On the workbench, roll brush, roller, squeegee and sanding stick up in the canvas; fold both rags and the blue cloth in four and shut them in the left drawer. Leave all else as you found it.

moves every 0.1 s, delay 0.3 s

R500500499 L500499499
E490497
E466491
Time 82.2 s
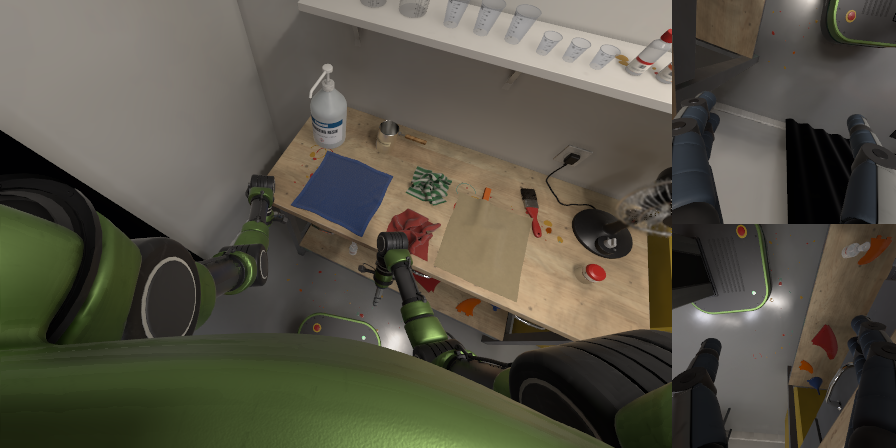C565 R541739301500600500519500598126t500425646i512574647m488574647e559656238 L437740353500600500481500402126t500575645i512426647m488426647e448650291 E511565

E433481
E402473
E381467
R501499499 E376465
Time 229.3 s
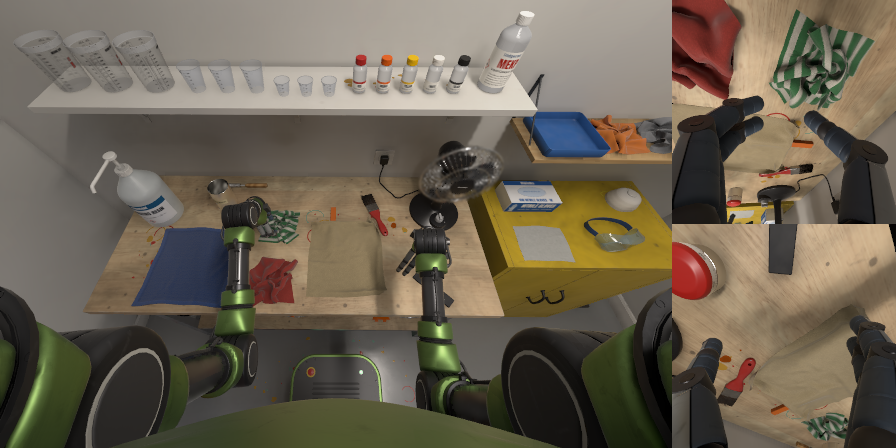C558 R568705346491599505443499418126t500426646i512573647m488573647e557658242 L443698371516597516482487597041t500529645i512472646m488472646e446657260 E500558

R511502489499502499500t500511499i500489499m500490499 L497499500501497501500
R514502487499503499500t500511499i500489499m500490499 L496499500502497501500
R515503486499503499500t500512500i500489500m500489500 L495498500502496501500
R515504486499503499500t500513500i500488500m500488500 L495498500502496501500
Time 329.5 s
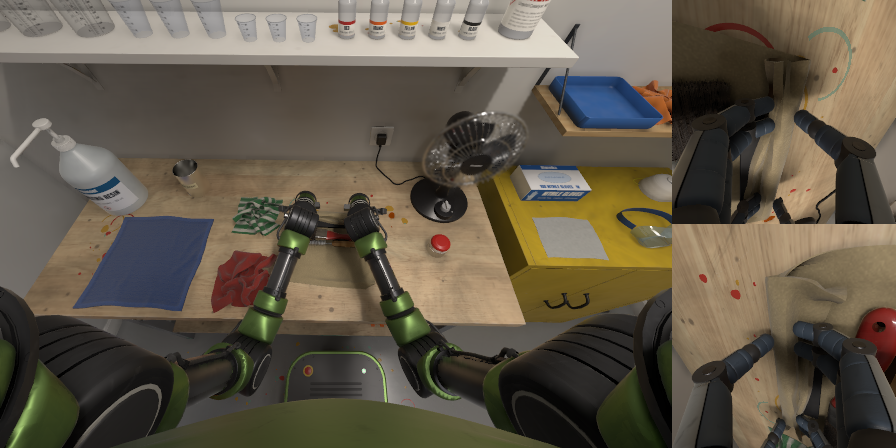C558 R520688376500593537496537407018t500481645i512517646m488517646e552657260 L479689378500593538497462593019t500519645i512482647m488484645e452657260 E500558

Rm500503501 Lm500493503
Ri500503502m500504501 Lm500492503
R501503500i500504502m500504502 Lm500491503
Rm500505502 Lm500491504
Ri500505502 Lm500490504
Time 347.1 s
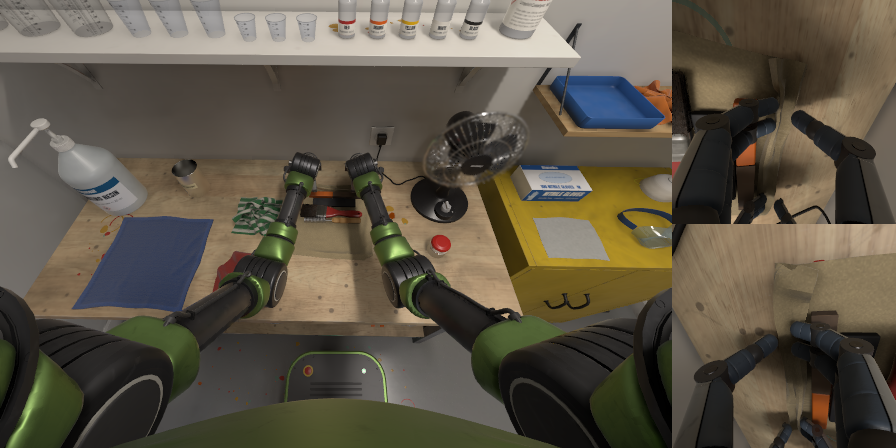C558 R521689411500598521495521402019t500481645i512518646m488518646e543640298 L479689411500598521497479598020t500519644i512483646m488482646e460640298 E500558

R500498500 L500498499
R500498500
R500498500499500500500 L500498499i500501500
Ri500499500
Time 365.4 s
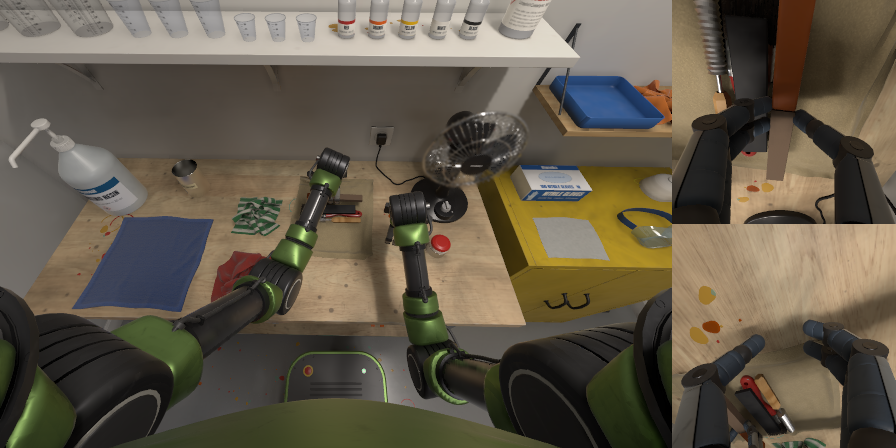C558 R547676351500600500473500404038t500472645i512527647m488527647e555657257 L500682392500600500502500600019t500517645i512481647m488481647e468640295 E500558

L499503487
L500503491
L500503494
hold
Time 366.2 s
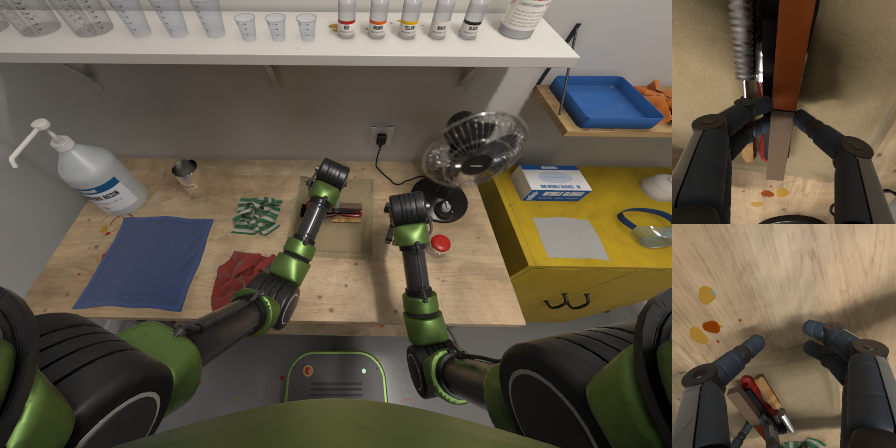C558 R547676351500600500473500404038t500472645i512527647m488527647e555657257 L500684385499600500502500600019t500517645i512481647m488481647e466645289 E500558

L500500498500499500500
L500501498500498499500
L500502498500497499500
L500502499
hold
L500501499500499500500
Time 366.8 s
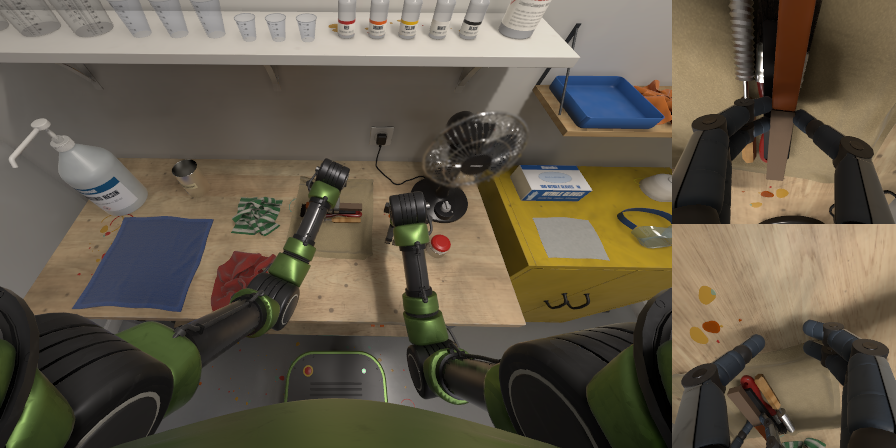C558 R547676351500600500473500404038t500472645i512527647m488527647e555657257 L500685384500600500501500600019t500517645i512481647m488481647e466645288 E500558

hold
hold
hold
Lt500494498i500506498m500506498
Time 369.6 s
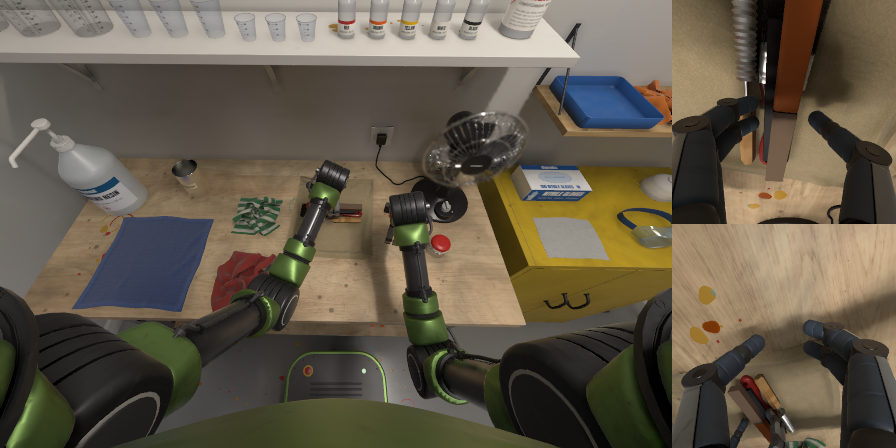C558 R547676351500600500473500404038t500472645i512527647m488527647e555657257 L500686384500600500498500600050t500534646i512467647m488467647e466645288 E500558

L504503498t500496499i500504499m500504499
L502505498t500502500i500500501m500499500
L501505498t500502501
L500504498
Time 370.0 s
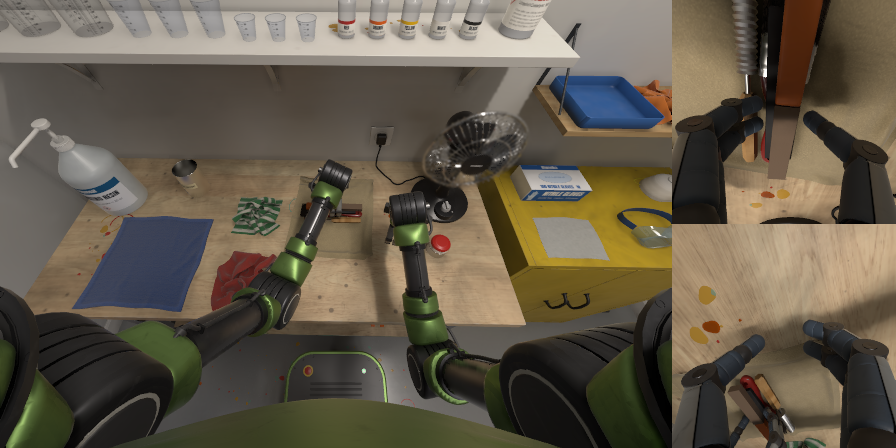C558 R547676351500600500473500404038t500472645i512527647m488527647e555657257 L502686384500600498500502600040t500528645i512471646m488472646e467645289 E500558

L500502498
L499501498
hold
hold
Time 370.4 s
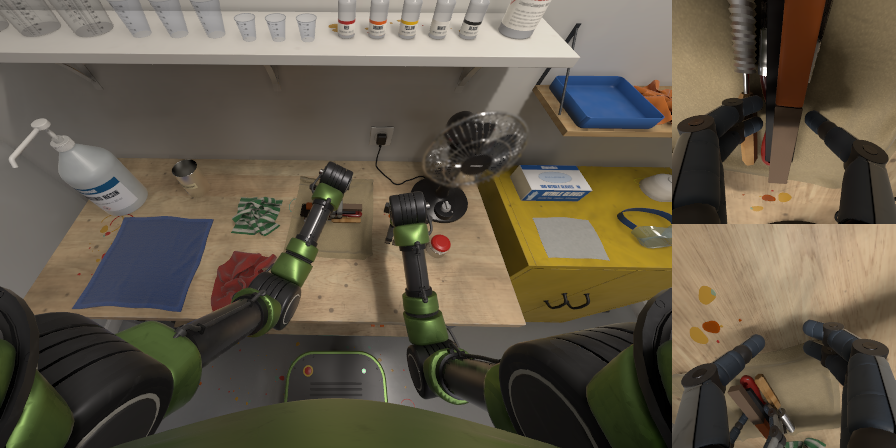C558 R547676351500600500473500404038t500472645i512527647m488527647e555657257 L502688383500600498501502600042t500530646i512471647m488471646e467645289 E500558

Li500499500
hold
Lt500495500i500505500m500503501
Lt500494500m500504501
Lt500494500i500506500m500505500
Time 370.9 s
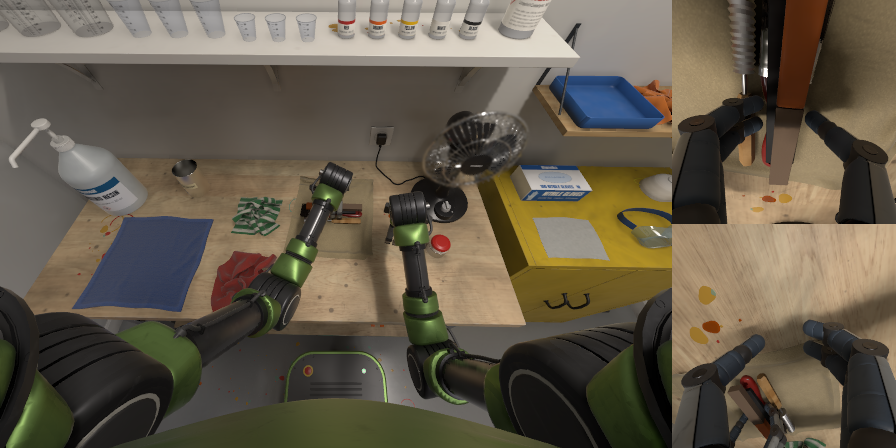C558 R547676351500600500473500404038t500472645i512527647m488527647e555657257 L502688383500600498501502600042t500530646i512471647m488471646e467645289 E500558

L500499500t500494500i500506500m500506500
Lt500500499i500501500m500506500
Lt500497499i500503499m500502499
Lt500493498i500505498m500503499
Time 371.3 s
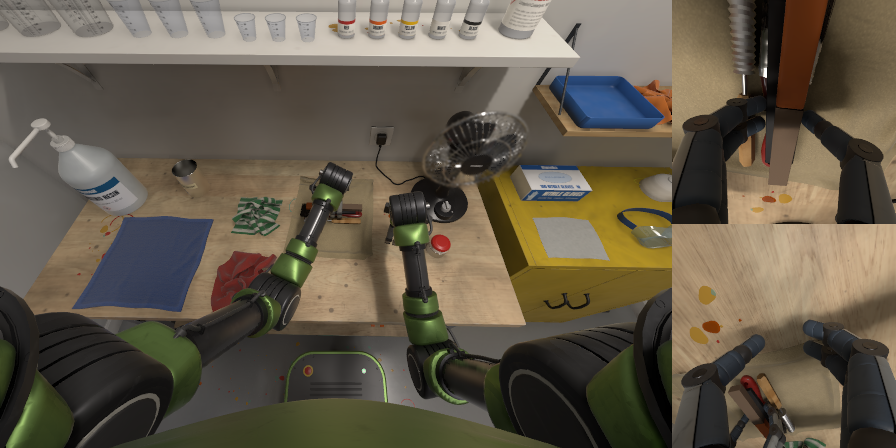C558 R547676351500600500473500404038t500472645i512527647m488527647e555657257 L502688383500600498501502600034t500526646i512475647m488474647e467645288 E500558

Lt500489497i500508498m500505498
Lt500489497i500508498m500506498
L500499499m500507498
Lt500491497
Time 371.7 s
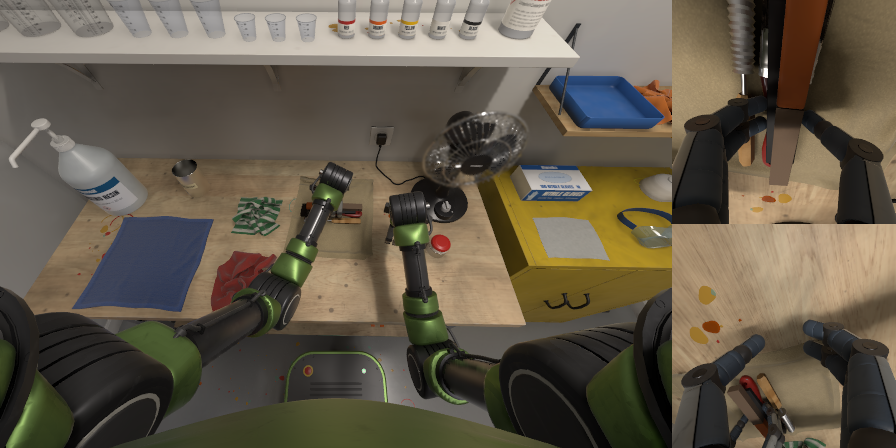C558 R547676351500600500473500404038t500472645i512527647m488527647e555657257 L502688383500600498501502600033t500526646i512476647m488476647e467645289 E500558

hold
hold
L500498499
L500497500501500500500
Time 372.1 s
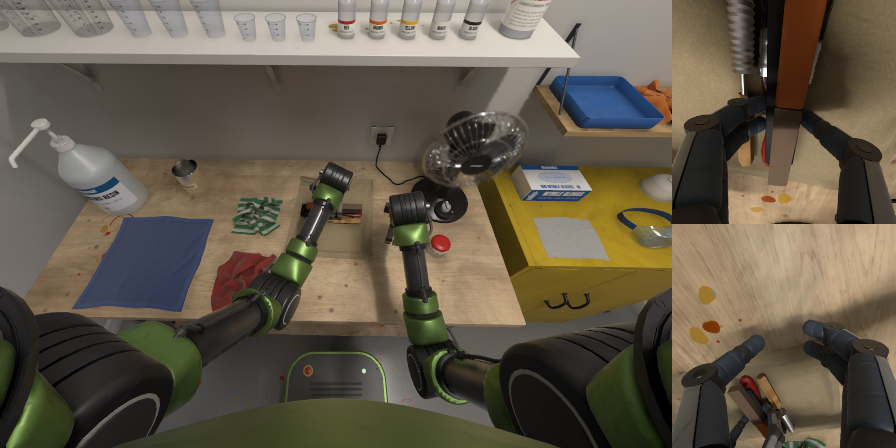C558 R547676351500600500473500404038t500472645i512527647m488527647e555657257 L502688383500600498501502600031t500524645i512476647m488476647e467645289 E500558

L499495500
L499494501502500500500
L499494501
L499495502
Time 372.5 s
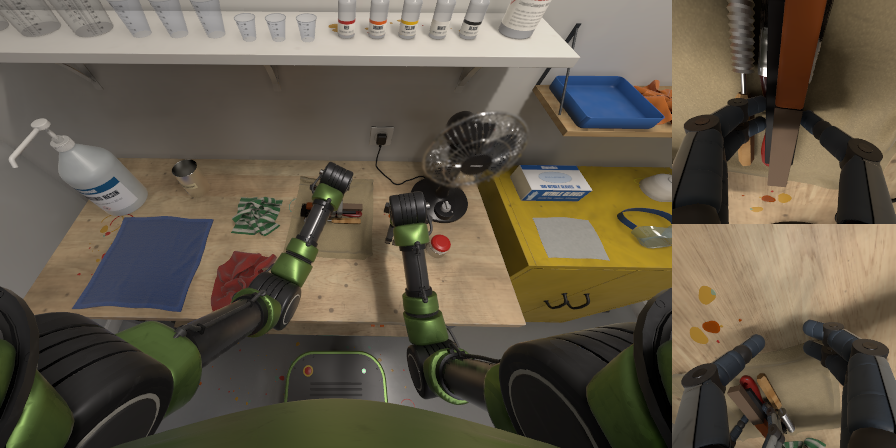C558 R547676351500600500473500404038t500472645i512527647m488527647e555657257 L502688384500600498501502600031t500524645i512476647m488476647e467645289 E500558

L498495503
L497496504
L497497503
L497498503
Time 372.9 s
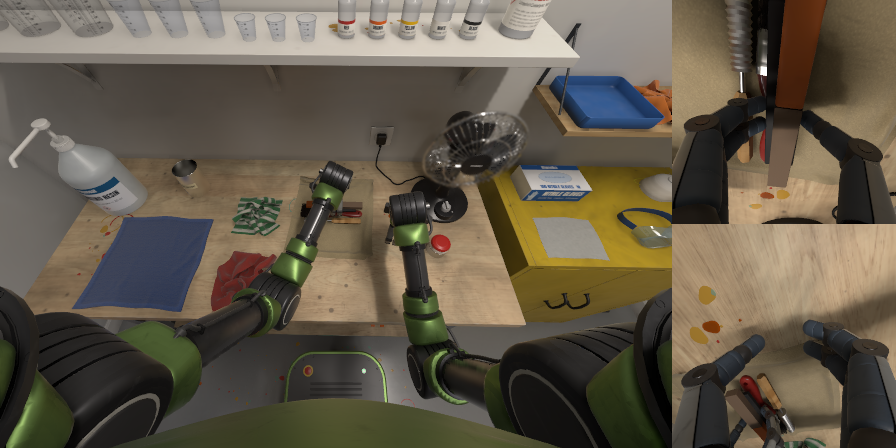C558 R547676351500600500473500404038t500472645i512527647m488527647e555657257 L502687384500600500501500600031t500524645i512476647m488476647e467645289 E500558

L498498502
L498498501
hold
L499499500
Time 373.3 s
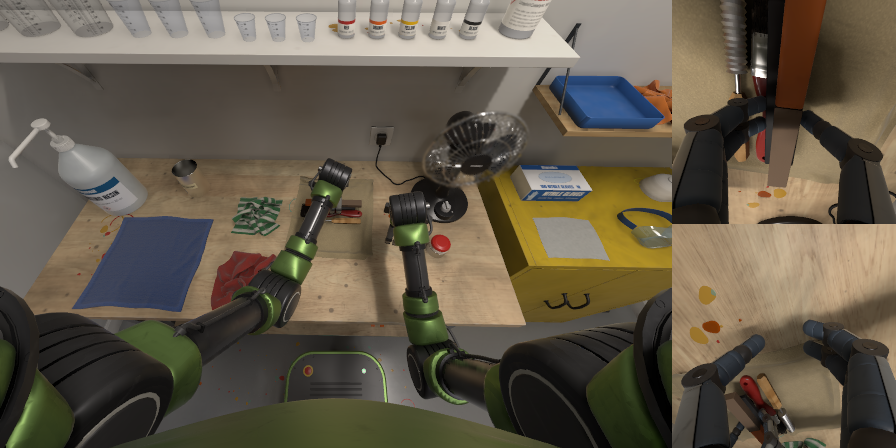C558 R547676351500600500473500404038t500472645i512527647m488527647e555657257 L501686386500600500501500600031t500524645i512476647m488476647e467644290 E500558

hold
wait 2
Rt500503500i500497500m500497500 L497498502
R499499499t500508498i500494499m500494499 L493498507
R498499501t500503500i500497500m500498500 L489498512500499500500
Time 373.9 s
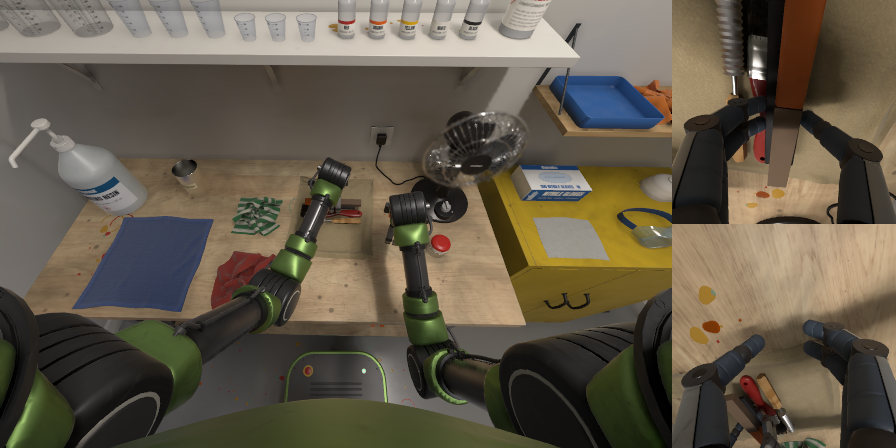C558 R547676351500600500473500404038t500472645i512527647m488527647e555657257 L501686386500600500501500600031t500524645i512476647m488476647e467644290 E500558

R497498502500499500500t500509497i500493498m500493498 L486499515
R496498504t500498501i500501500m500501500 L484499516500498500500
R494499504i500502501 L482498516
R493499506500499500500m500503501 L481498515501499500500
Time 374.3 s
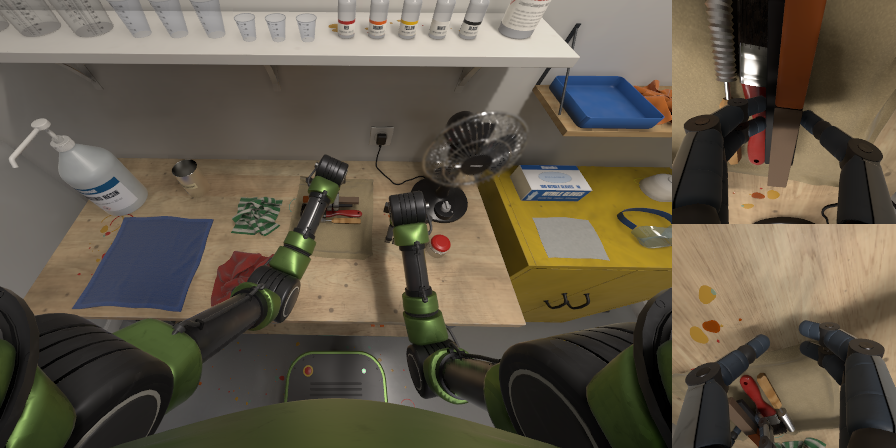C558 R547676351500600500473500404029t500477645i512523646m488523646e555657257 L499686390500600500500500600031t500524645i512476647m488476647e467643292 E500558

R491499507500498499500 L480498514501499500500
R488499509500497499500 L481498513501498500500
R484500511500496500500 L481498511
R482500513 L481499509500498500500
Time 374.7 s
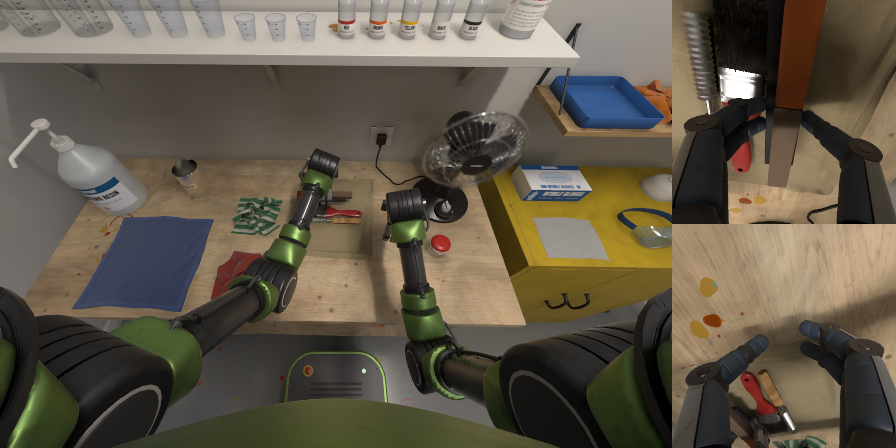C558 R545676353500600500474500403030t500476645i512524647m488523646e555657259 L493686395500600500499500600031t500524645i512476647m488476647e465641296 E500558

R481500514500497500500 L482499507
R480500514500497500500 L482499506500498500500
R480500514500497500500 L483499505500498500500
R480500513 L483498505500498500500
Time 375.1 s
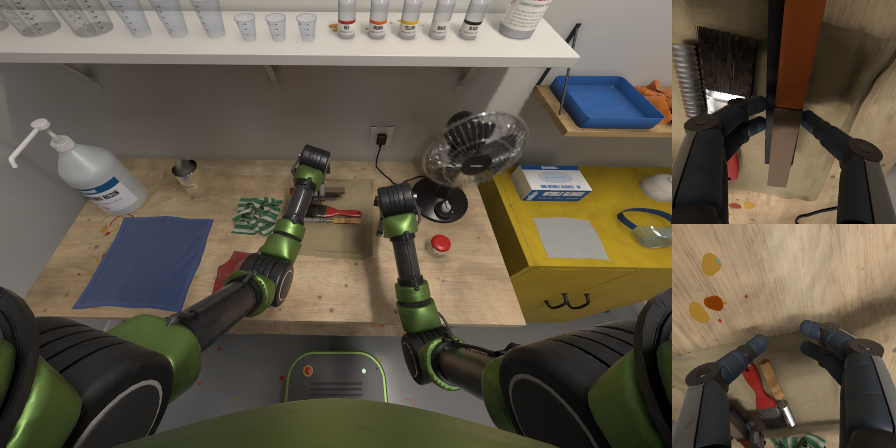C558 R539676358500600500478500402031t500475646i512524647m488524647e553656263 L486685399500600500496500600031t500524645i512476647m488476647e463639299 E500558

R480500513500498500500 L483498505500498500500
R480501513501497500500 L483498505501498501500
R480501514 L482499504501498501500
R481501514501497500500 L481499504500498500500
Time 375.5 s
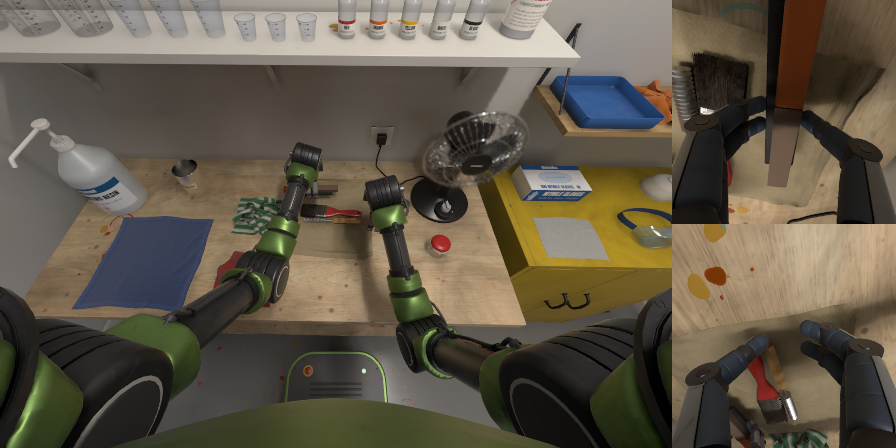C558 R533676363500600500482500402031t500475646i512524647m488524647e551655268 L480685402500600500494500600031t500524645i512476647m488476647e461639300 E500558

R481501514 L481499503500498500500
R480502513500497500500 L482498504500498500500t500492498i500509497
R480502514 L483499503500497500500
R481504513500498501500 L485499503
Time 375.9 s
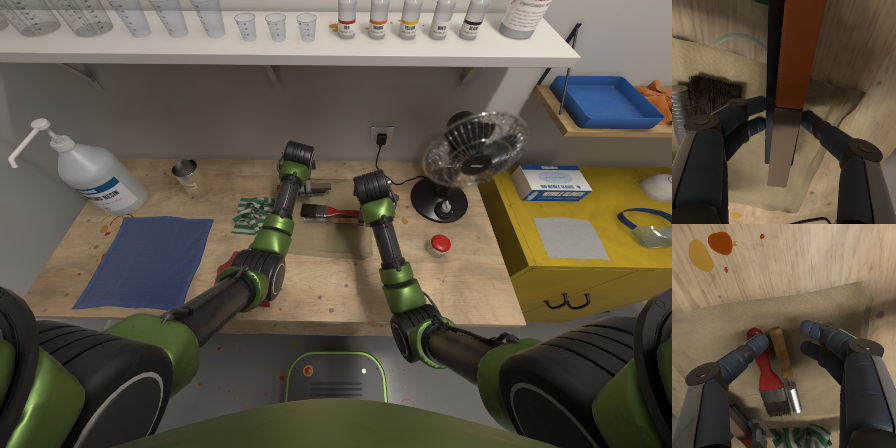C558 R526677368501600500485500401031t500475646i512524647m488524647e548653273 L474685404500600500492500600031t500524645i512476647m488476647e459638301 E500558

R481504513500498501500 L487499502500498500500
R481505513500497501500 L489499502
R481505513 L490498501
R482507513500497500500 L492498501500499500500
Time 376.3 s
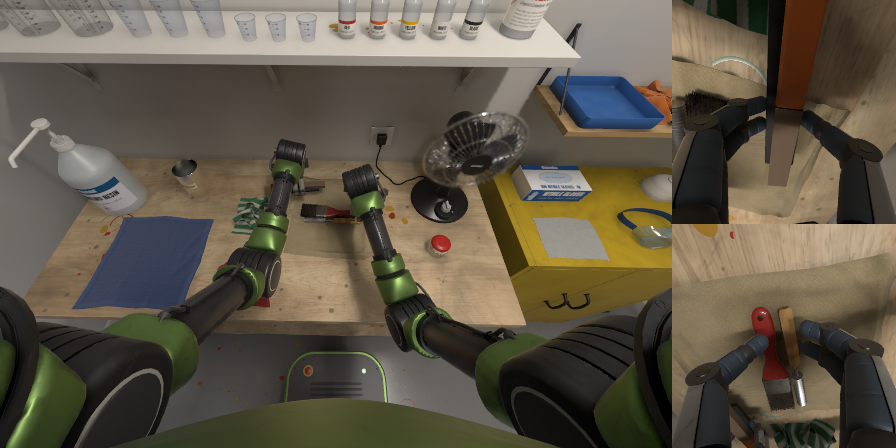C558 R519678373500600500487500401031t500475646i512524647m488524647e545651278 L468685405500600500489500599031t500524645i512476647m488476647e457638302 E500558

R482507513 L492498501
R484507512501498500500 L494499501
R486505510501498500500 L495499500
R489504507
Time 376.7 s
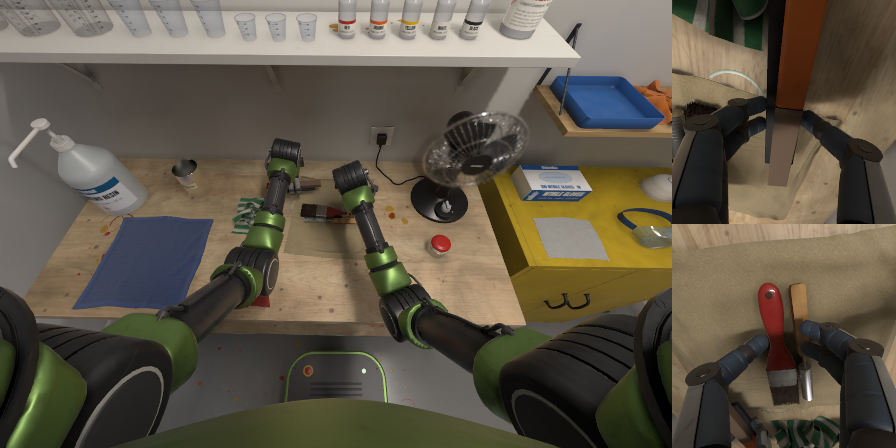C558 R512680378500600499491499400031t500475646i512524647m488524647e542648283 L464685406500600500488500599031t500524645i512476647m488476647e455637303 E500558

R492503505 L498498499
hold
hold
R500499499
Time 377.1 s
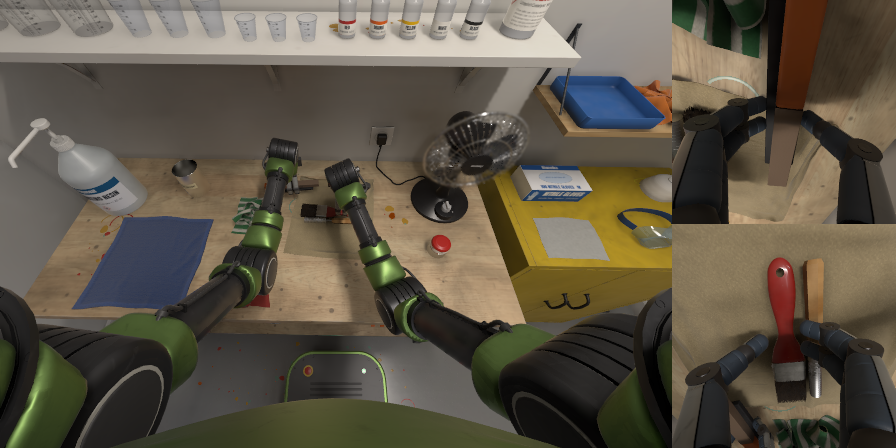C558 R508682382500600500493500400031t500475646i512524647m488524647e540646286 L463685406500600500487500599031t500524645i512476647m488476647e455637303 E500558

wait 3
R501501500
R501503500
R501505501 L501499499500499500500
R501506501
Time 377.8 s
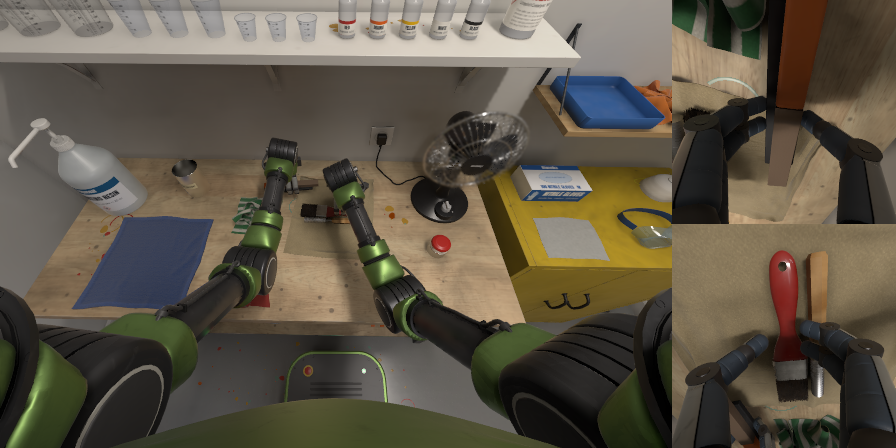C558 R506683382500600500493500400031t500475646i512524647m488524647e539646287 L462685406500600500487500599031t500524645i512476647m488476647e454637303 E500558

R502507500
R502508500500499501500
R501508499
R501508499
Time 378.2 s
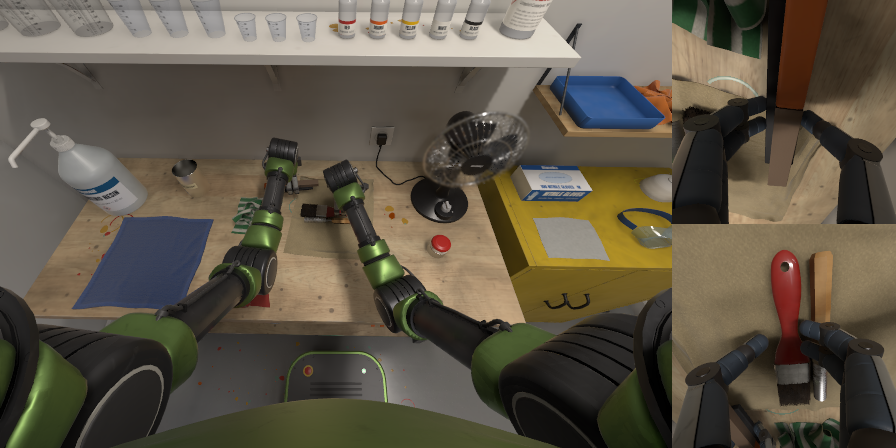C558 R507685383500600500493500400031t500475646i512524647m488524647e539646287 L463685406500600500486500599031t500524645i512476647m488476647e455637303 E500558

R500507497
R500507496
R500506495
R500506496
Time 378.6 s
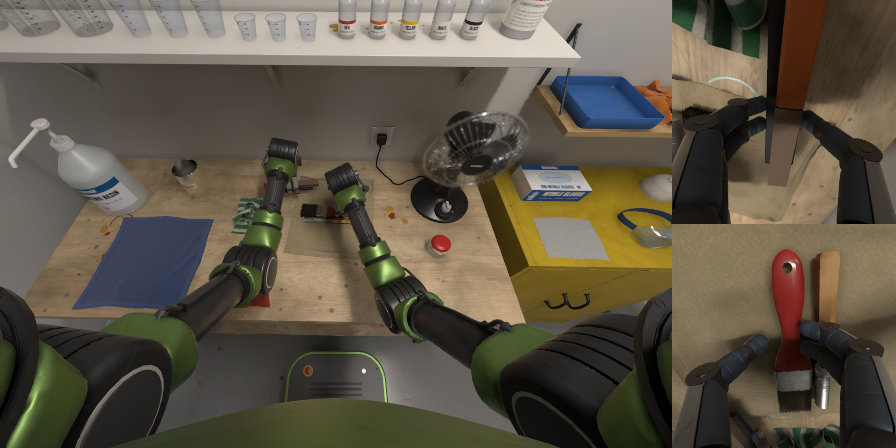C558 R507688383500600500494500400031t500475646i512524647m488524647e539646287 L463685406500600500486500599031t500524645i512476647m488476647e455637303 E500558

R500504497
R500503498
R501501498
hold
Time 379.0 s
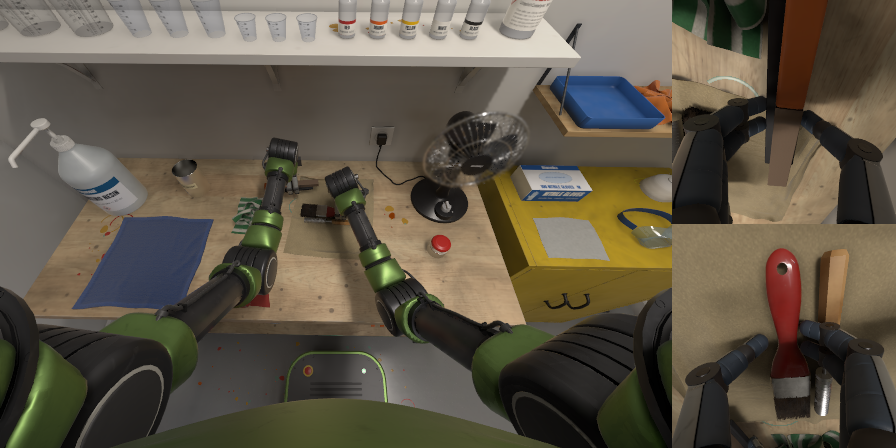C558 R507691382500600500494500400031t500475646i512524647m488524647e540647286 L463685406500600500486500599031t500524645i512476647m488476647e455637303 E500558

hold
R500500499
hold
Rt500504500i500495500m500496500
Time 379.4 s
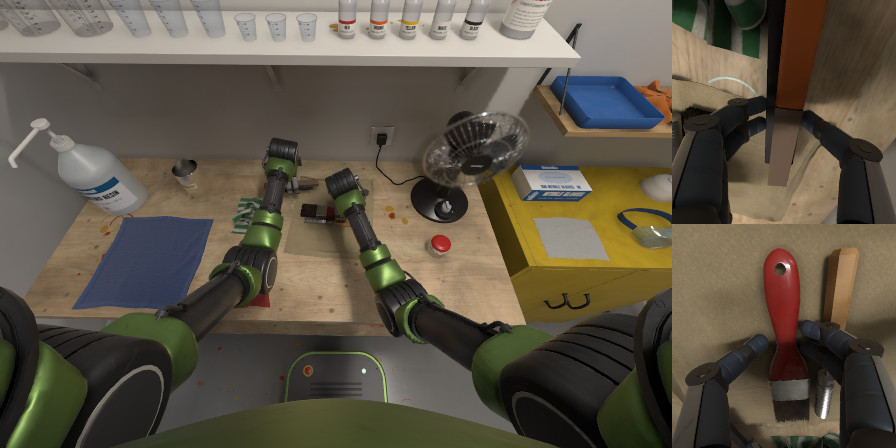C558 R507691382499600500494500400031t500475646i512524647m488524647e540647285 L463685406500600500486500599031t500524645i512476647m488476647e455637303 E500558

Rt500505500m500495500
Rt500505500i500494500
Rt500505500i500494500m500495500 Lm500508497
R500499498500500499500t500505500i500494500m500495500
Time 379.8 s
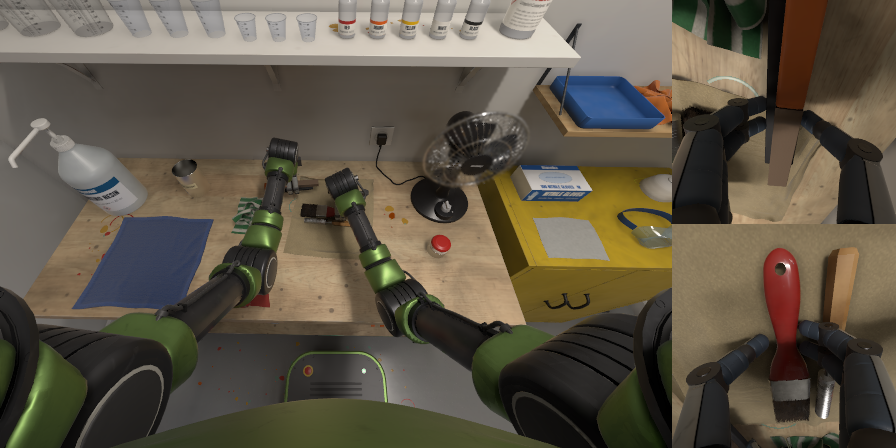C558 R507691382499600500494500400027t500477646i512522647m488522646e540647285 L463685406500600500486500599031t500524645i512476647m488476647e455637303 E500558

Rt500502500i500498500m500499500
Rt500510496i500492497m500492497
R501500499t500519492i500485494m500486495
Rt500523489i500481492m500482493
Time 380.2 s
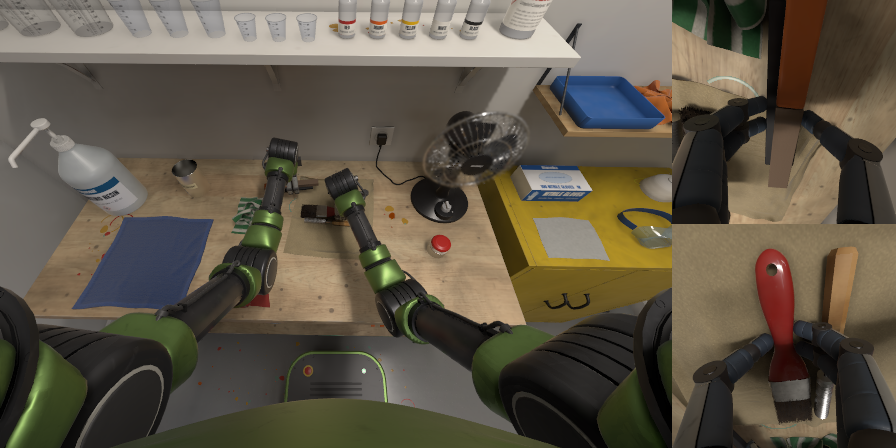C558 R507691382500600500494500400020t500481646i512517648m488518647e540647285 L463685406500600500486500599031t500525645i512476647m488476646e455637303 E500558

hold
hold
hold
hold
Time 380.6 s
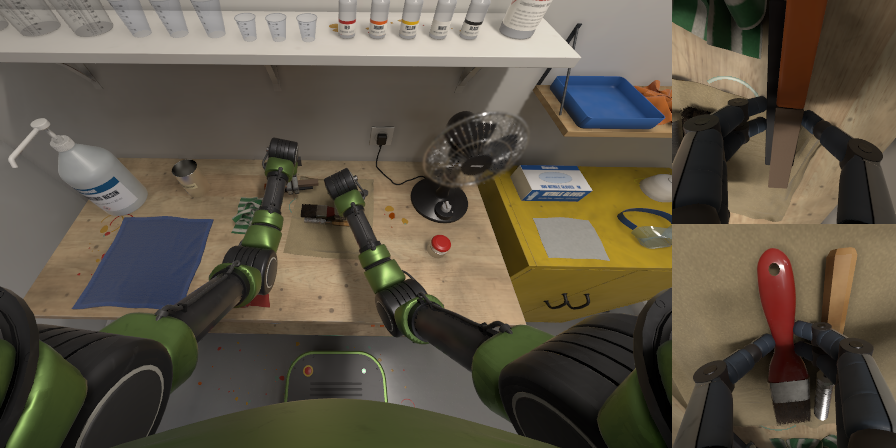C558 R507691382500600500494500400017t500483645i512517647m488517646e540647285 L463685406500600500486500599031t500525645i512476646m488476646e455637303 E500558

R500496499501501500500
R500492499
R500488499
R501485499
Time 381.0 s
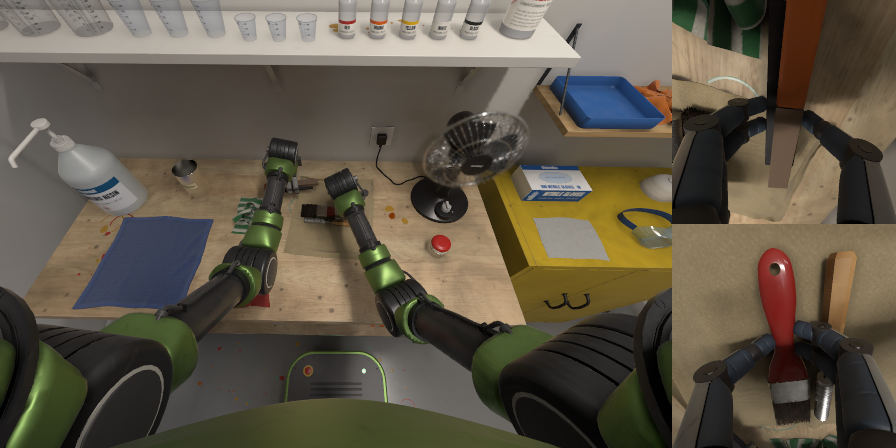C558 R507691382500600500494500400017t500483645i512517647m488517646e540647285 L463685406500600500486500599031t500525645i512476646m488476646e455637303 E500558

R502484498
R502483496
R502485495
R502487495
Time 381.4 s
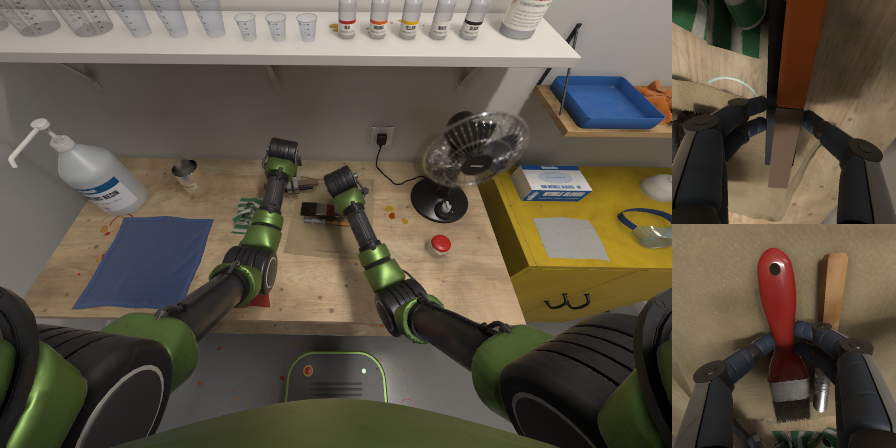C558 R507688382500600500493500400017t500483645i512517647m488517646e540647285 L463685406500600500486500599031t500525645i512476646m488476646e455637303 E500558

R502490495
R502493496
R502496497
hold
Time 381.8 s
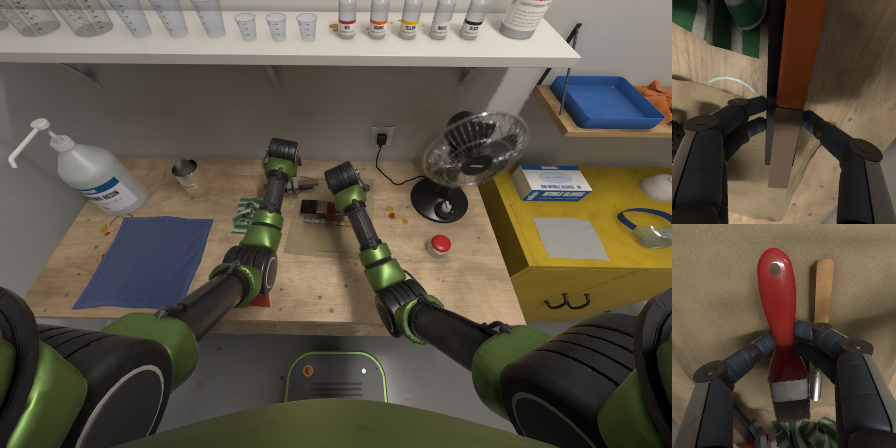C558 R508683380500600501493501400017t500483645i512517647m488517646e540647285 L463685406500600500486500599031t500525645i512476646m488476646e455637303 E500558

hold
hold
R504498496
R508497492500501501500
R514496488500502501500 L502498498501501500500
